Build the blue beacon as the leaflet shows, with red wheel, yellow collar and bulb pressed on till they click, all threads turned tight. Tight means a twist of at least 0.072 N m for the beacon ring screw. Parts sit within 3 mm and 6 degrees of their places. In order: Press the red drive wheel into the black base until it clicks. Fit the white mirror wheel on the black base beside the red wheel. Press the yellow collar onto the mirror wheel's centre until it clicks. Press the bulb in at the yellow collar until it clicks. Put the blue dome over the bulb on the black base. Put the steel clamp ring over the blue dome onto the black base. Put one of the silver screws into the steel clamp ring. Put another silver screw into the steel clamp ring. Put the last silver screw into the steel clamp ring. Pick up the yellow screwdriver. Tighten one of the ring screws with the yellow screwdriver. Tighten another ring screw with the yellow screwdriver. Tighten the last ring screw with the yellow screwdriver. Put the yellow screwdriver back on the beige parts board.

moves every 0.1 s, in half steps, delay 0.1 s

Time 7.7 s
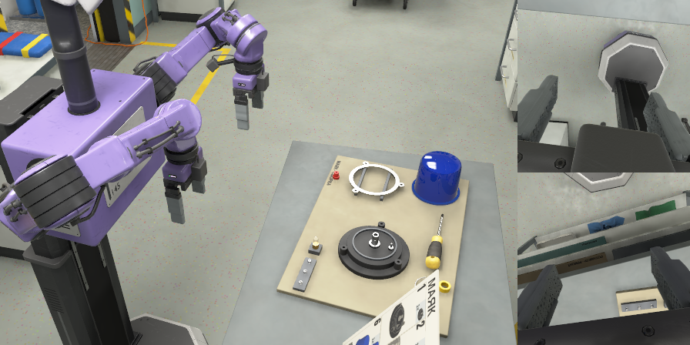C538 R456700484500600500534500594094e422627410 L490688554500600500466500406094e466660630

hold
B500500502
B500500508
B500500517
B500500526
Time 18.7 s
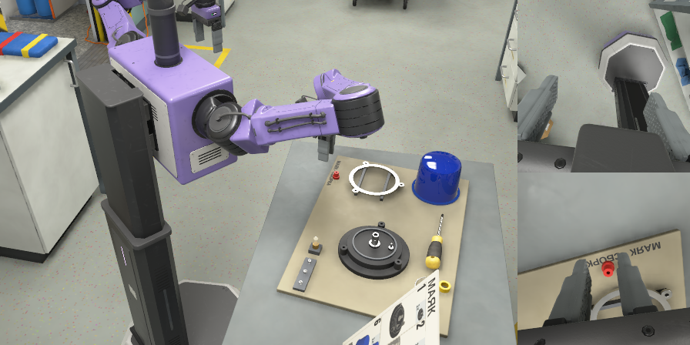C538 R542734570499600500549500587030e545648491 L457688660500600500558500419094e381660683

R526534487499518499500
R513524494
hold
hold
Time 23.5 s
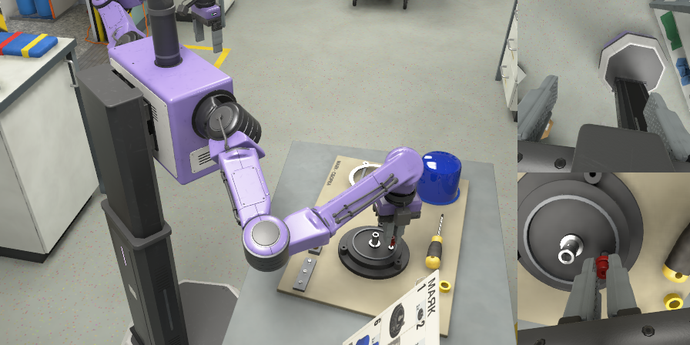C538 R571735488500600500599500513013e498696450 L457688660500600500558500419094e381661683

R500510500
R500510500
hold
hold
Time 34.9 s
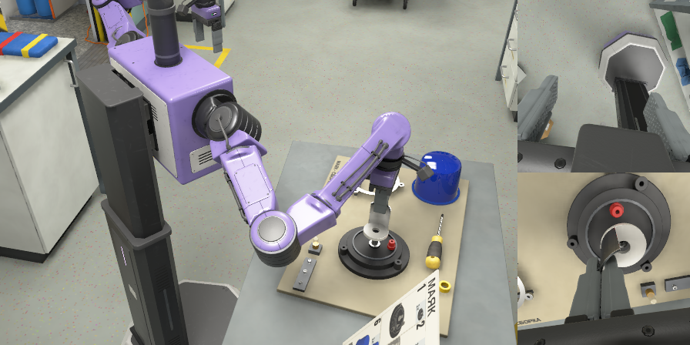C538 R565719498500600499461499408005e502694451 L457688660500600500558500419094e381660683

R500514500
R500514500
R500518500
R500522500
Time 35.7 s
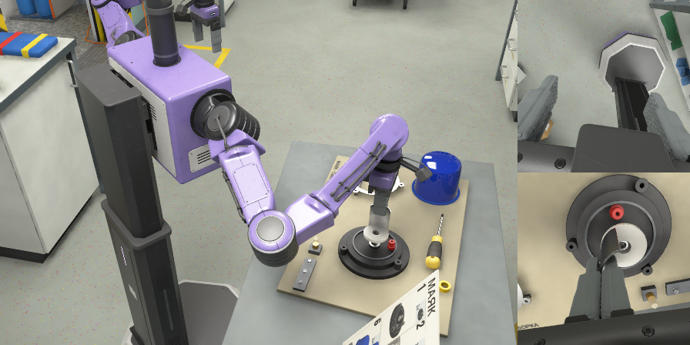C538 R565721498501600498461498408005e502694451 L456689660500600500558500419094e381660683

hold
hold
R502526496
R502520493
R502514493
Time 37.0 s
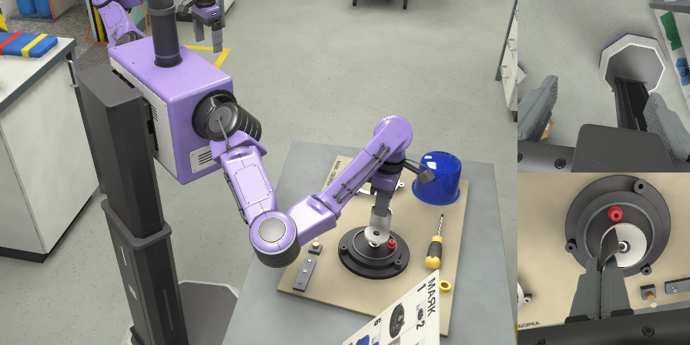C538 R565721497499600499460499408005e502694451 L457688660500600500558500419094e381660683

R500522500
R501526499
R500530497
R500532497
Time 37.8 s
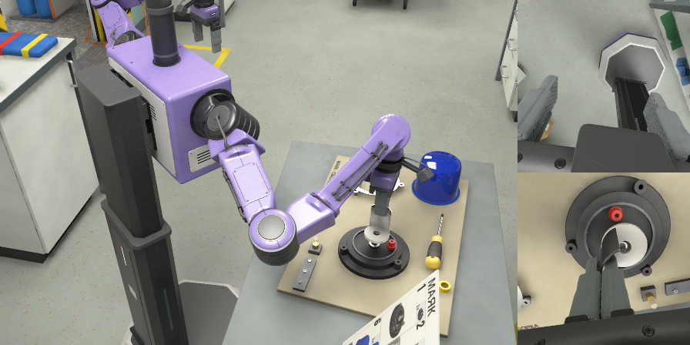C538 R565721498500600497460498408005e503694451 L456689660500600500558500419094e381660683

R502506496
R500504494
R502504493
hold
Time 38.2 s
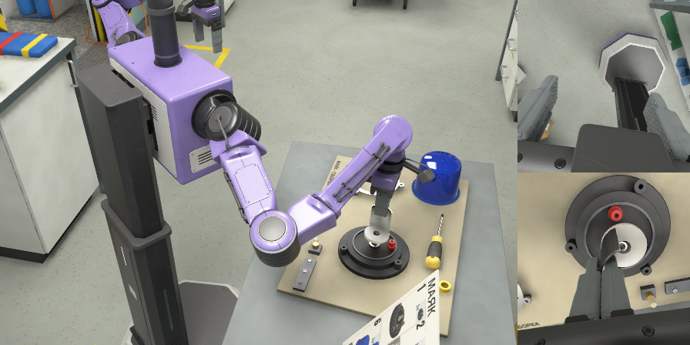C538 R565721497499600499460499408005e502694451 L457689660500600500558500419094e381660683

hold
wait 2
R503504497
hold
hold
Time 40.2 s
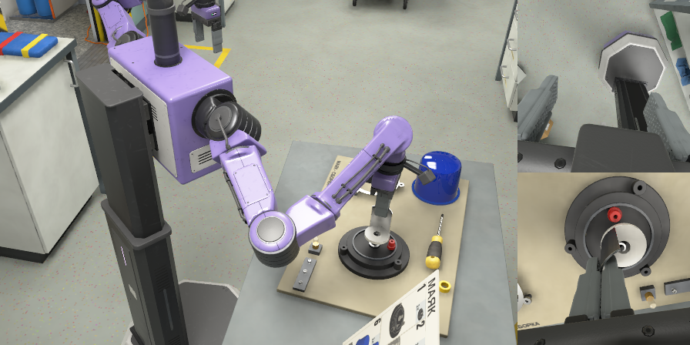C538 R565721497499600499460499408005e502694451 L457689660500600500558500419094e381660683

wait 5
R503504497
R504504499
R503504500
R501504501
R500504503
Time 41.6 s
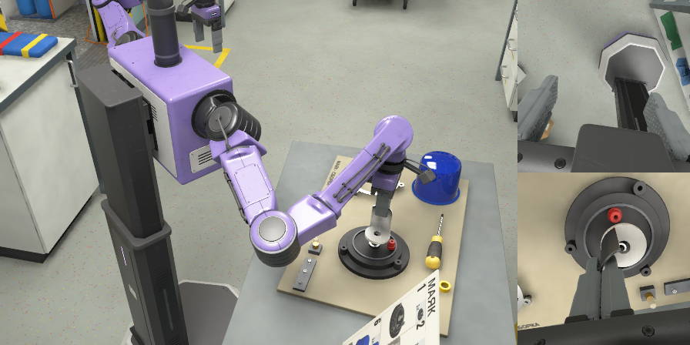C538 R565721497499600499460499408005e502694451 L457689660500600500558500419094e381660683

hold
R497504497
R499504496
R502504496
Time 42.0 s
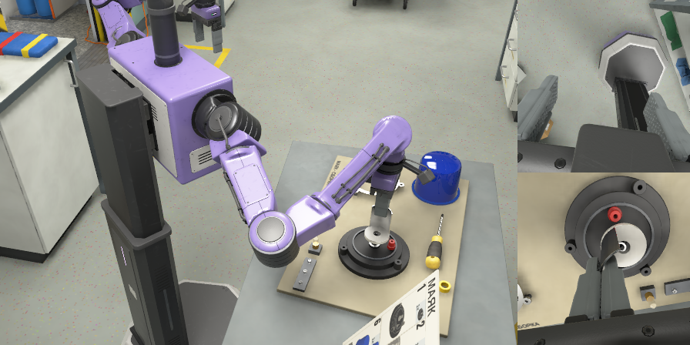C538 R565721497500600499460499408005e502694451 L457689660500600500558500419094e381660683

hold
R504504496
R506504497
R504504499
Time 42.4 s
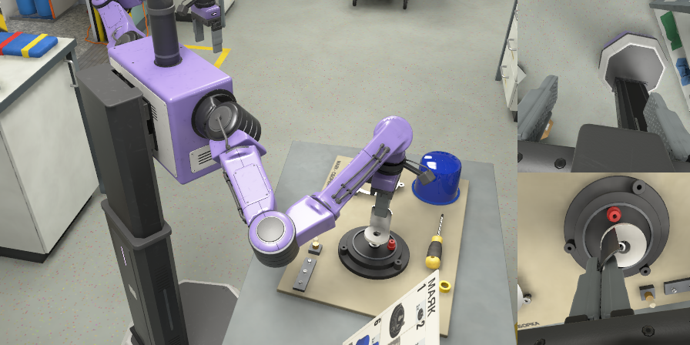C538 R565721497499600500460499408005e502694451 L457689660500600500558500419094e381660683

R503504500
R501504501
R499504501
hold
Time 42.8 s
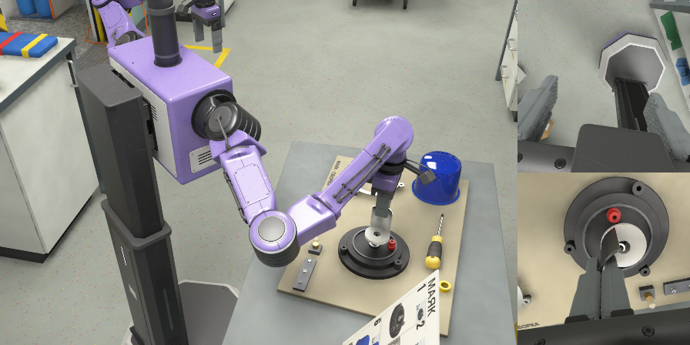C538 R565721497499600499460499408005e502694451 L457689660500600500558500419094e381660683

hold
hold
R503504500
R504504499
R506504500
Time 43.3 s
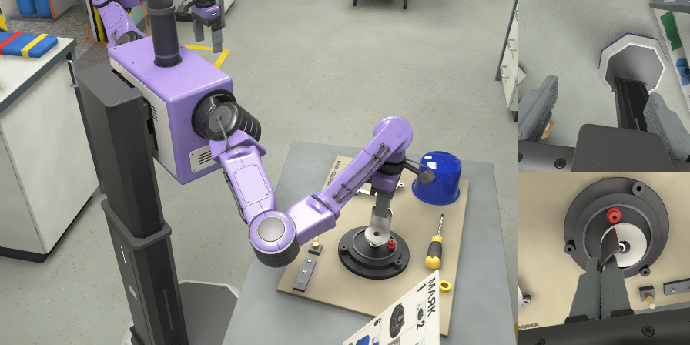C538 R565721497499600499460499408005e502694451 L457689660500600500558500419094e381660683

R504504502
R501504504
R498504504
hold
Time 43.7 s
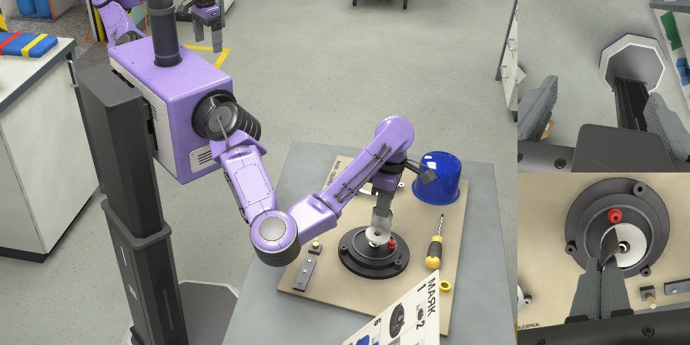C538 R566721497499600499460498408005e503693451 L457689660500600500558500419094e381660683

R494504503
R494504500
R493504498
R496504496
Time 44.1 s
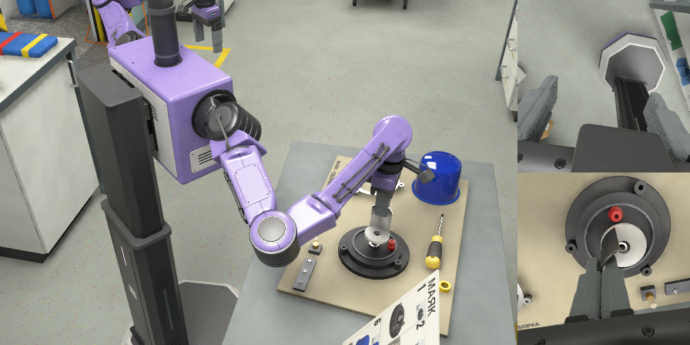C538 R565721497500600499460499408005e502694451 L457689660500600500558500419094e381660683

R497504494
R500504494
R503504495
R504504496
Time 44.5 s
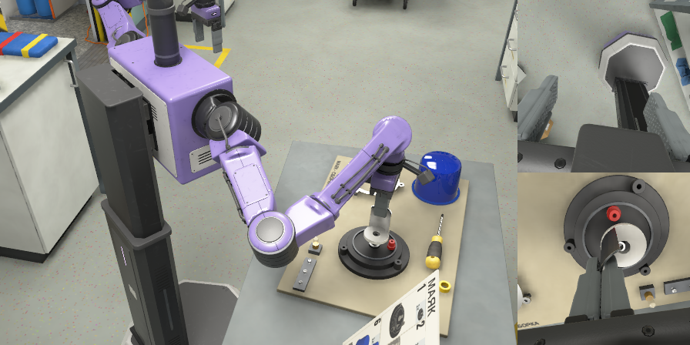C538 R565721497499600500460499408005e501694451 L457689660500600500558500419094e381660683

R507504496
R507504499
hold
R503504503
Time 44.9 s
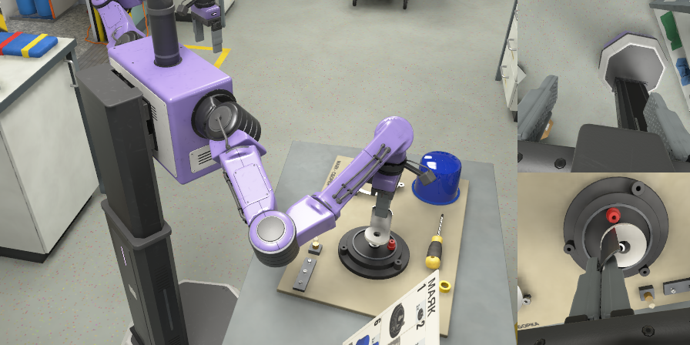C538 R565721497499600499460499408005e502694451 L457689660500600500558500419094e381660683

R500504503
hold
hold
hold
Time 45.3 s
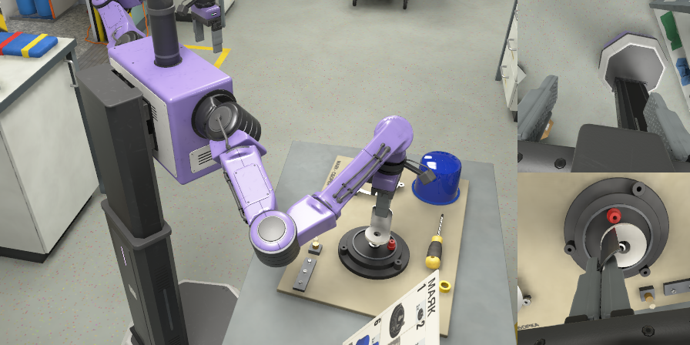C538 R565721497499600499460498408005e502693451 L457689660500600500558500419094e381660683

R499498501501498499500
R497492503501496499500
R496490504500488500500
R494488505500480500500
R491492508500474500500
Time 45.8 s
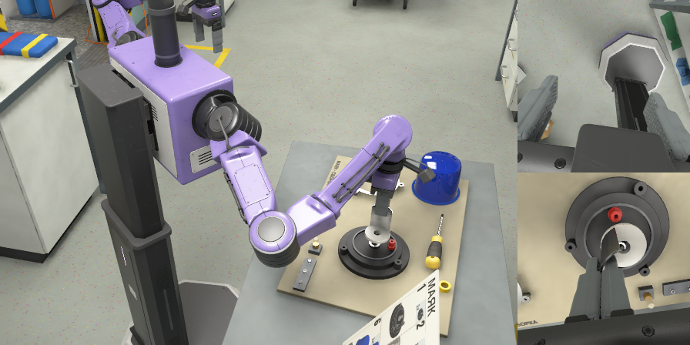C538 R565720497500600499465499406005e502693450 L457689660500600500558500419094e381660683

R491496508500474500500
R493502504500482500500
R496506501
R499506501501496501500
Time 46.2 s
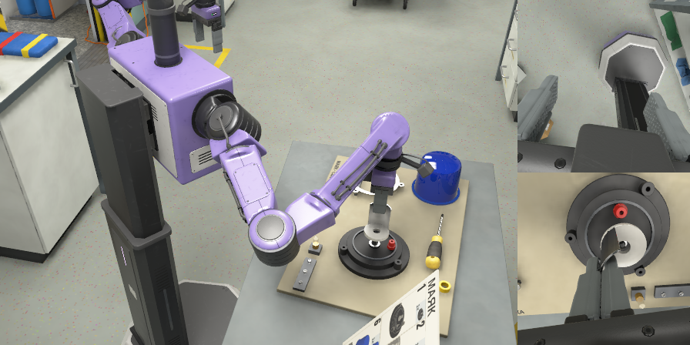C538 R564719498500600499475499403005e502692450 L457689660500600500558500419094e381660683

hold
R500502500
hold
hold
hold
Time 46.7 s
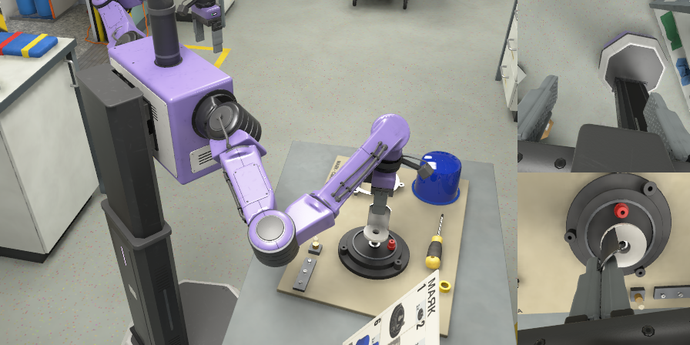C538 R564720498499600500476499403005e501693450 L457689660500600500558500419094e381660683

R501500501
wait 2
R501502501
R500506500
R500508500
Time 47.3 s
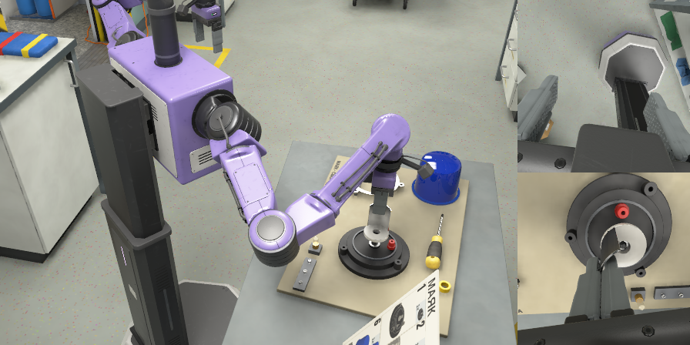C538 R564720498499600500476499403005e502693450 L457689660500600500558500419094e381660683

R500508500
hold
hold
hold
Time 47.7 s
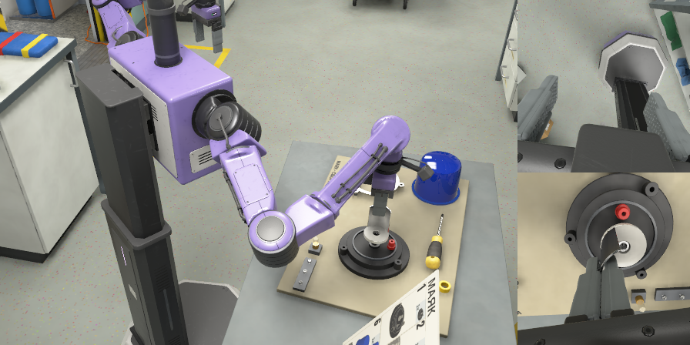C538 R564721498499600500476499403005e501693450 L457689660500600500558500419094e381660683

R497504500
R497508500
R497510500
R500512500
R500512500
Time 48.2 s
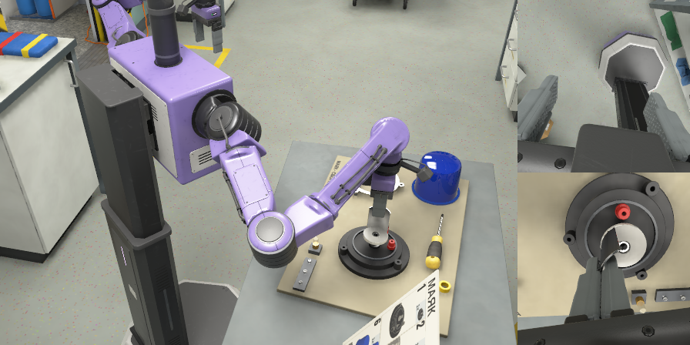C538 R564722498499600500476499403005e501694450 L457689660500600500558500419094e381660683

R500512500
R500508500
hold
hold
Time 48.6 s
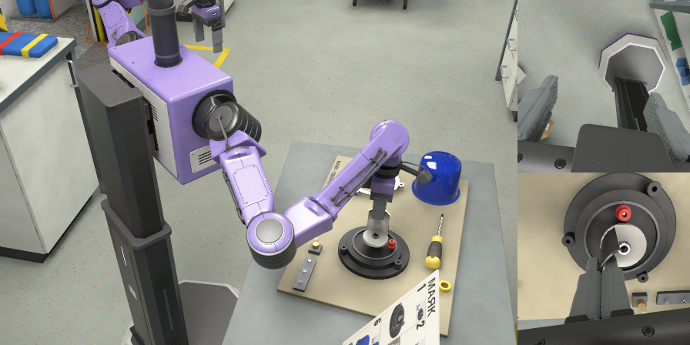C538 R564724498499600499476499403005e500695450 L457689660500600500558500419094e381660683

hold
R500508500
R500516500
R500520500
R500516500
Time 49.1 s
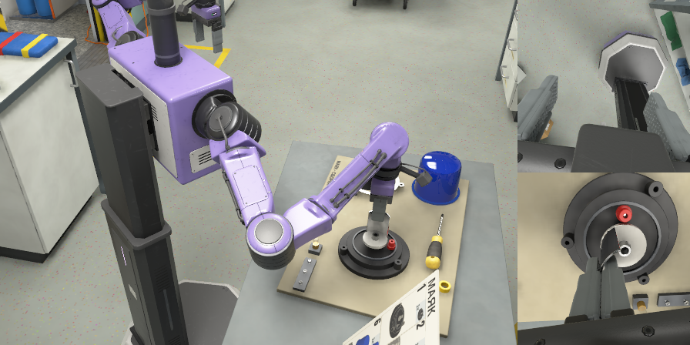C538 R564726498499600500476499403005e500695450 L457689660500600500558500419094e381660683

R500510500
hold
hold
hold
R500500500500500500515
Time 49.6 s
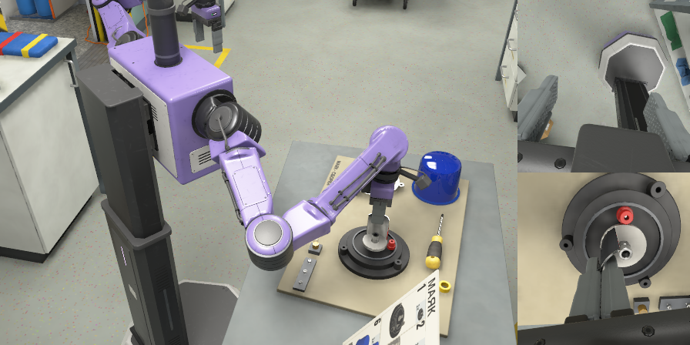C538 R564728498499600500476499403005e499696451 L457689660500600500558500419094e381660683

hold
hold
hold
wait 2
R499480501
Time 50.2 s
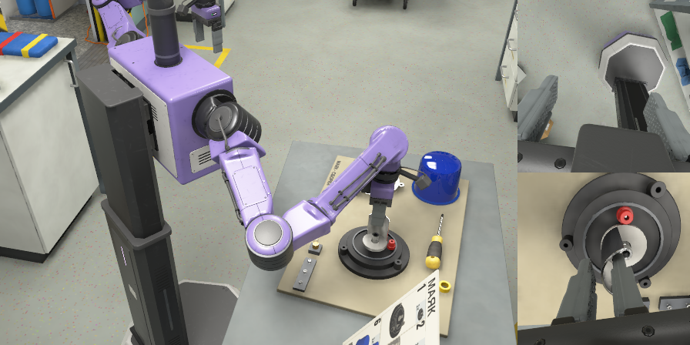C538 R564728498499600500476499403020e499696451 L457689660500600500558500419094e381660683

R500460500
R508446491500508500500
R520448480500520500522
R536468459500536500500
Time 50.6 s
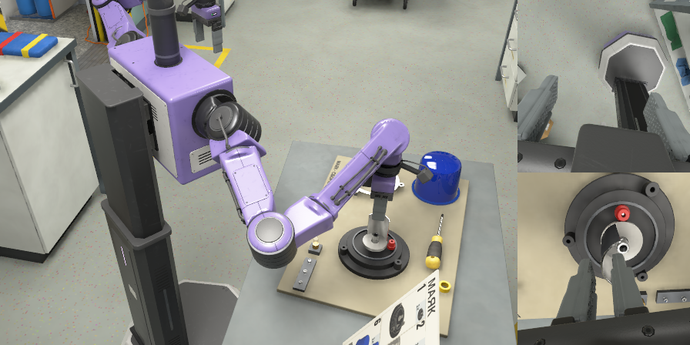C538 R565721497499600500473499404035e501693450 L457689660500600500558500419094e381660683

R551488443500552500500
R562502431500564500500
R569508424500570500500
R572510422499574499500
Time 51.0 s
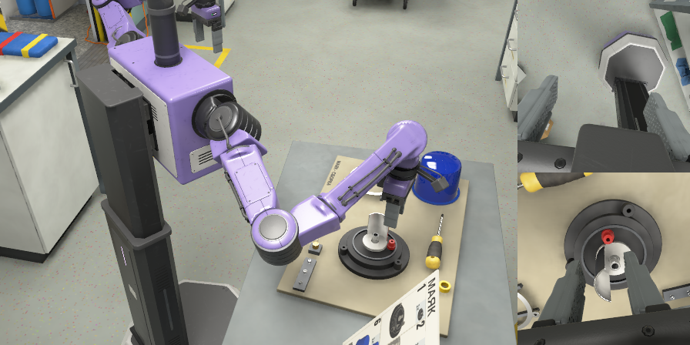C538 R574720488499600500444500417042e504692451 L457689660500600500558500419094e381660683

R574510420497574500500
R572512419497576500500
R572510419499574499500
R571512423499572499500
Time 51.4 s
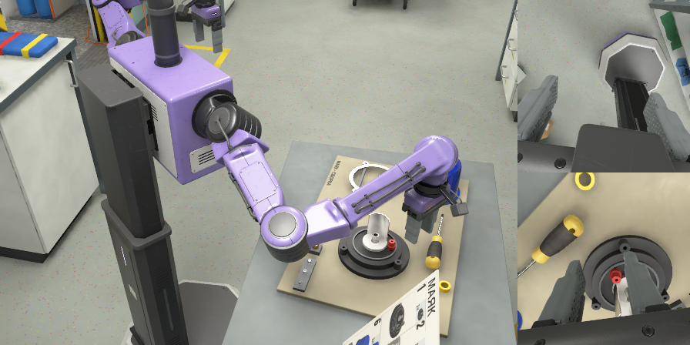C538 R584721477498600500419499442042e508692452 L457689660500600500558500419094e381660683

R565512428499566499500
R560526435499560499500
R553542442499554499500
R538570458499540499500e520528520
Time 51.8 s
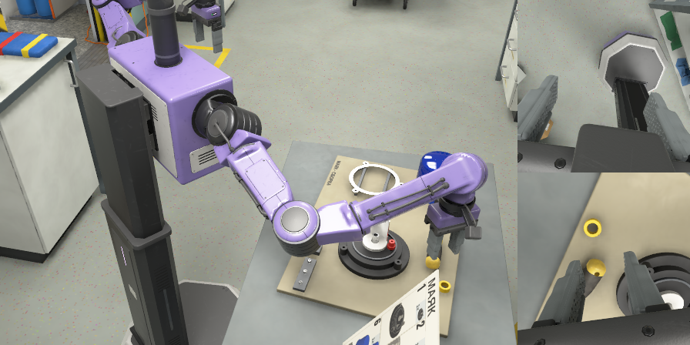C538 R594724465499600501403499474042e514691455 L457689660500600500558500419094e381660683

R523588474e505534514
R510586491e498532510
R504566499e496520504
R500538500
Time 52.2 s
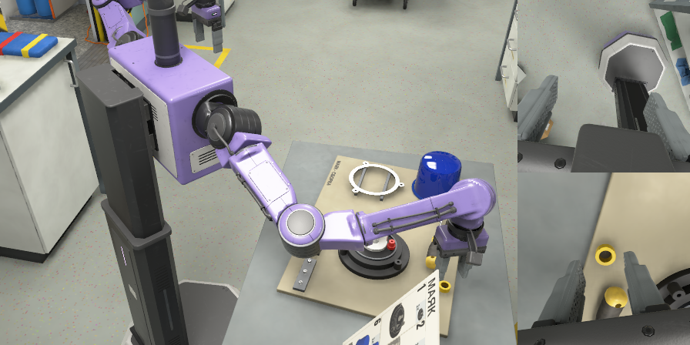C538 R598736461499600500401499488042e516695457 L457688660500600500558500419094e381660683

hold
hold
hold
hold
R499512501
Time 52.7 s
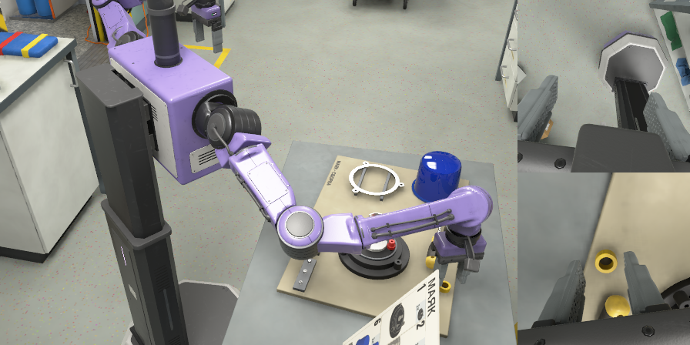C538 R598740461499600500401499488042e515696457 L457689660500600500558500419094e381661683

R497526503
R497536503
R497540503
R500534503
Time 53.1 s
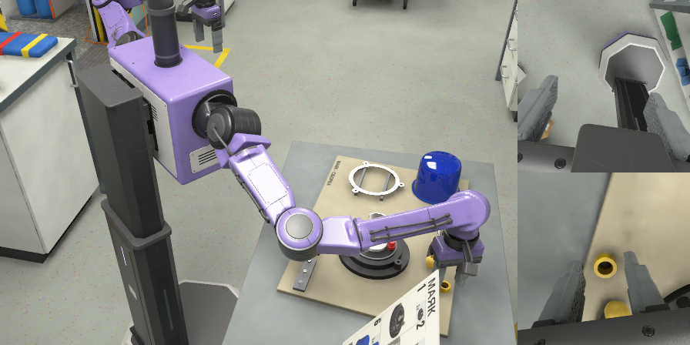C538 R597744461499600500401499488042e515698458 L457689660500600500558500419094e381660683

R500526503500502500500
hold
R500508500
hold
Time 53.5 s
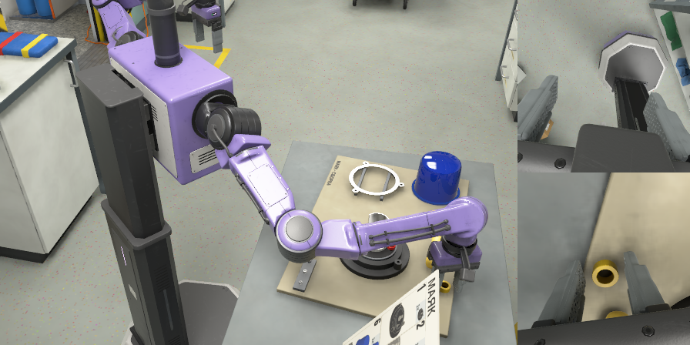C538 R597748462499600500401499489042e514700458 L457689660500600500558500419094e381660683

hold
hold
R500498500500500500460
R500498500500500500460
R500498500500500500466
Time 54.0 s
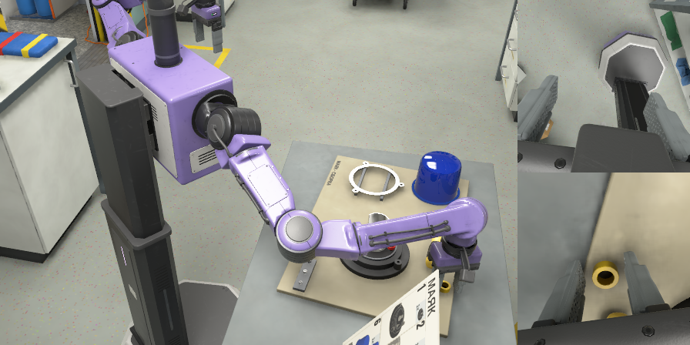C538 R598748462499600500401499489034e514700458 L457689660500600500558500419094e381661683

hold
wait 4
R499478501
R497454503
R491418508500504500500
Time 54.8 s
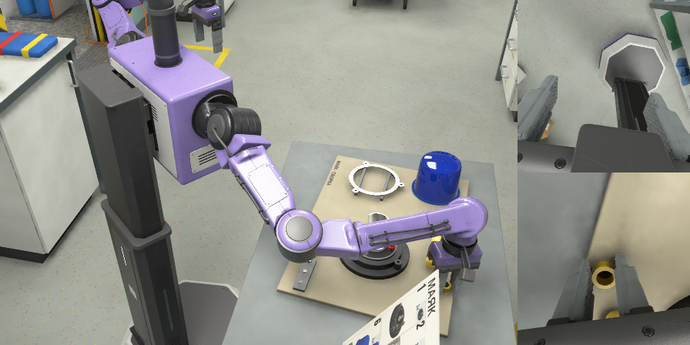C538 R597746462499600500401499489025e514699458 L457689660500600500558500419094e381661683

R478396517500508500500
R453390537500518500500
R429400556501528501500
R407420573500538503500
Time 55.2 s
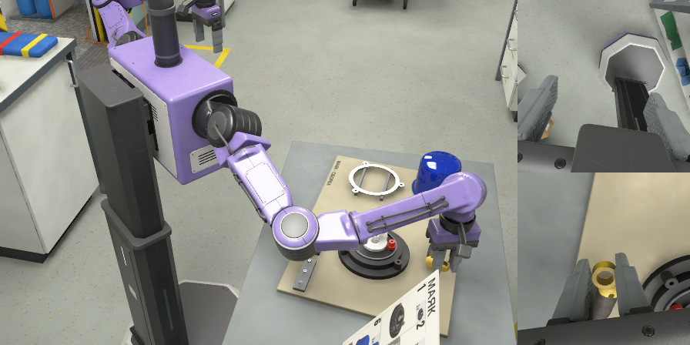C538 R593731465500600500400500494025e513695456 L457689660500600500558500419094e381660683

R395436583500544503500
R389450589500546503500e443502478
R386458591501548501500e443492478
R389474589501546501500e443488478
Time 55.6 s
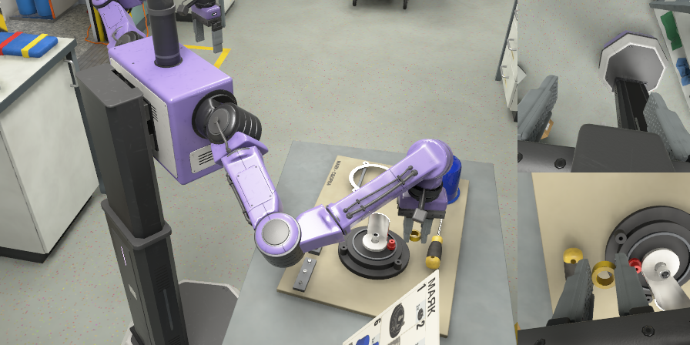C538 R578720478500600500402500517025e505696452 L457689660500600500558500419094e381660683

R396494582501542501500e447492483
R426534558503530503500e451508490
R457568533
R482576513
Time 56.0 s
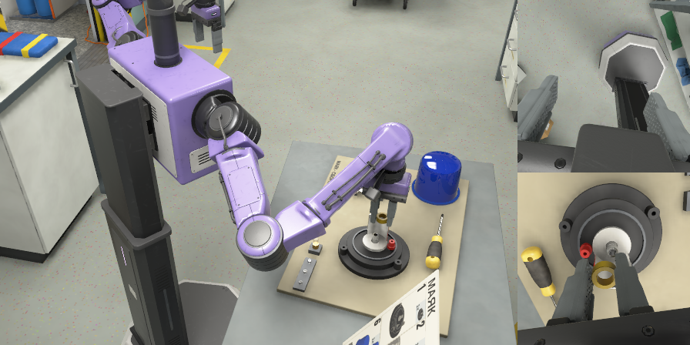C538 R563721490500600500407500538025e496695449 L457689660500600500558500419094e381660683

R494564505
R499538501500502500500
hold
hold
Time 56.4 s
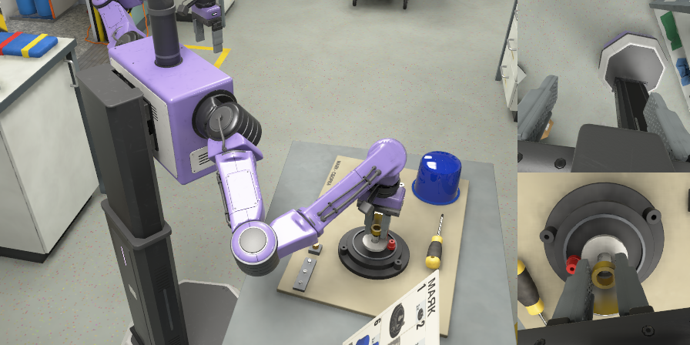C538 R562730491499600501408499539025e492700450 L457689660500600500558500419094e381660683

hold
L500500500
hold
R500502500
R500506500
R499508499
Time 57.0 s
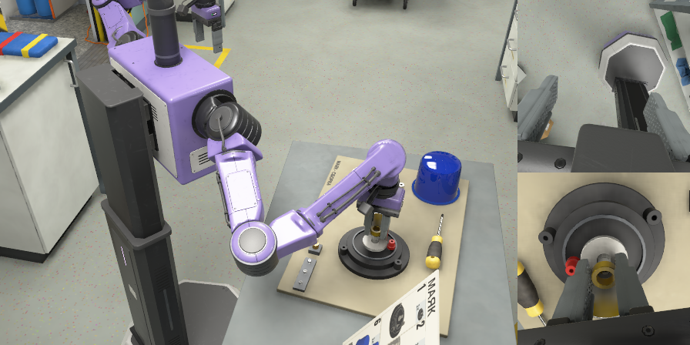C538 R561731491499600501408499540025e492700450 L457689660500600500558500419094e381660683

hold
hold
hold
R500500500
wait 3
R501502501
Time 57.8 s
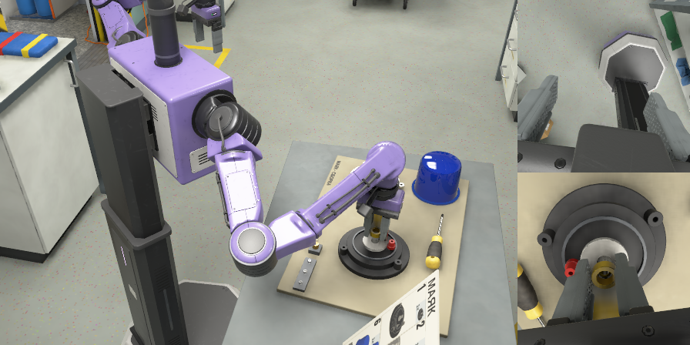C538 R561732490499600501408499540025e492700451 L457689660500600500558500419094e381661683

R501506501
R501510501
R500510500
hold
hold
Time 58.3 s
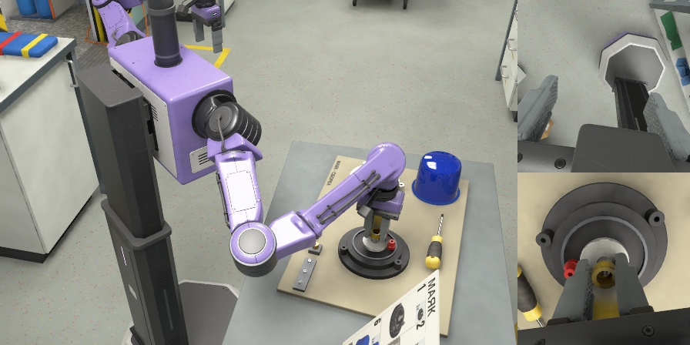C538 R562733491499600501408499540025e492701451 L457689660500600500558500419094e381661683

hold
hold
R500504500
R500508500
R500512500
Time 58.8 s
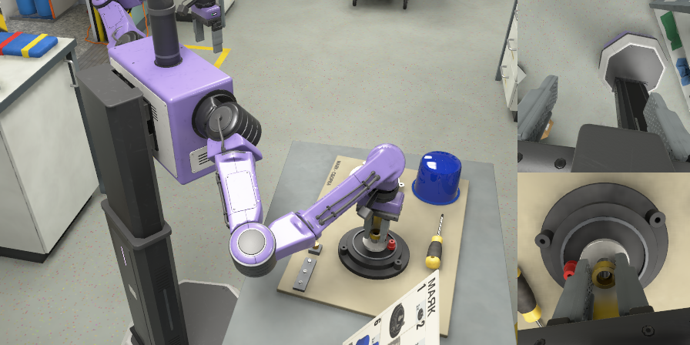C538 R562734491499600501408499540025e491701451 L457689660500600500558500419094e381660683

R500512500
R500512500
R500512500
hold
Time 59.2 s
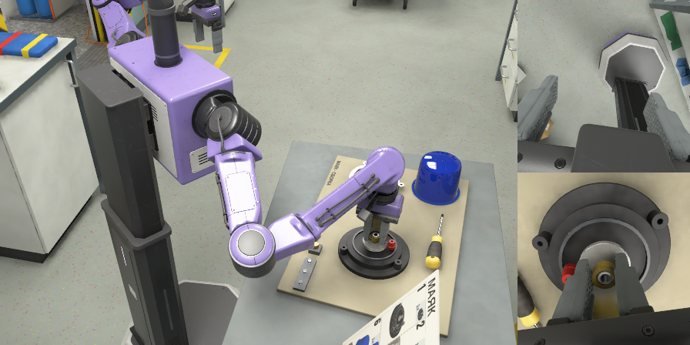C538 R562736491499600501408499540025e491702451 L457689660500600500558500419094e381661683

hold
hold
hold
R500506500
R500512500
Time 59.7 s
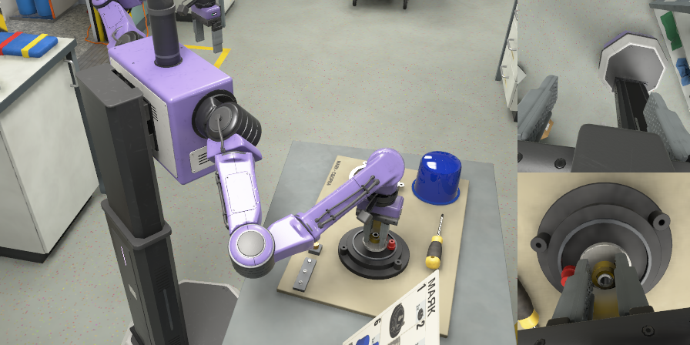C538 R562737491499600501408499540025e491703451 L457689660500600500558500419094e381660683

R500518500
R500522500
R499526499
R499530499
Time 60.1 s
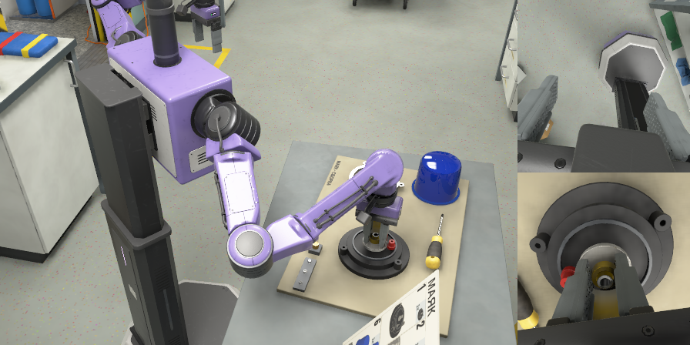C538 R562737491501600501408500540026e490703452 L456689660500600500558500419094e381660683

R499530499
hold
hold
hold
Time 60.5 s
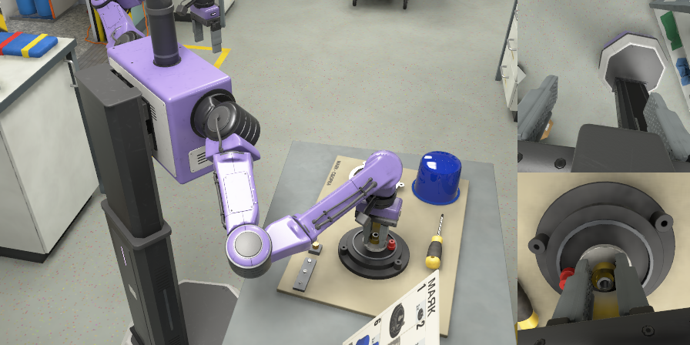C538 R562738491501600501408500540025e490704452 L456689660500600500558500419094e381661683

hold
R499516499
R499506499
R499500499
R499496499
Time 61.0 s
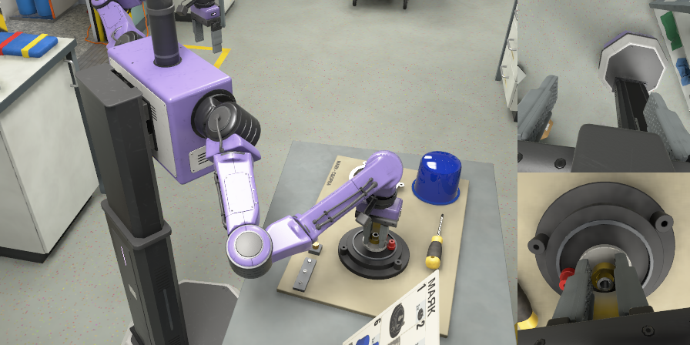C538 R562738491500600501408500540025e490704452 L457689660500600500558500419094e381661683

R499494499
hold
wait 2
R500494500500500500510
R500494500500500500509
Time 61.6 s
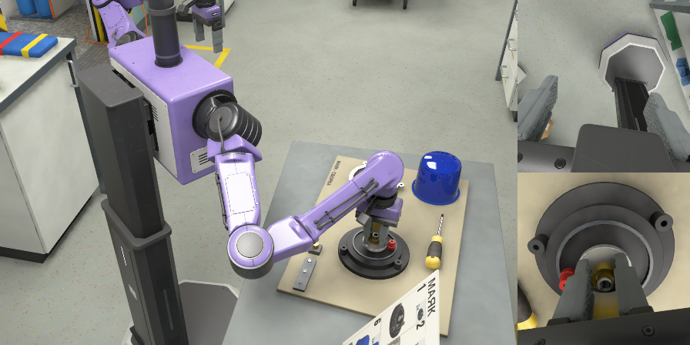C538 R562738491500600501408499540025e490703452 L457688660500600500558500419094e381660683

hold
hold
hold
hold
